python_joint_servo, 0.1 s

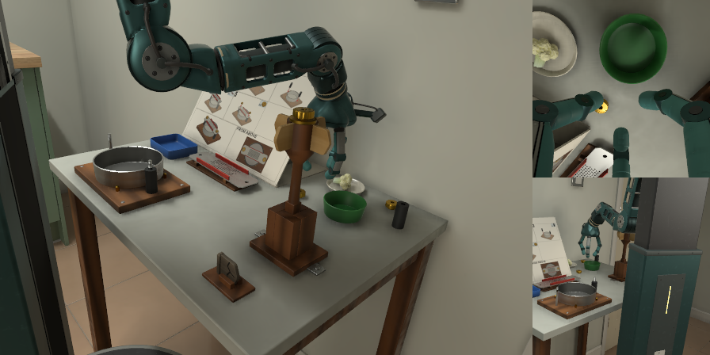R joints 0 5 96 21 -67 147, 467 34 98, -1 0 -100, -86 -51 1, 45, tips 0 -31 152, 26 15 153, -27 15 153. Torso joints 798. Base. Camera 94 -631 411, 32 85 -42, 94 -32 7
arm.servo_j([0.008, 0.085, 1.673, 0.368, -1.166, 2.561])
arm.gripper.move(0.045)
arm.move_thumb(0.000, -0.031, 0.152)
arm.move_index(0.026, 0.015, 0.153)
arm.move_middle(-0.027, 0.015, 0.153)
torso.move(0.798)
base.move(0.000, 0.000, 0.000)

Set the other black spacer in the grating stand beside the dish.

arm.servo_j([0.100, 0.232, 1.463, 0.349, -1.083, 2.582])
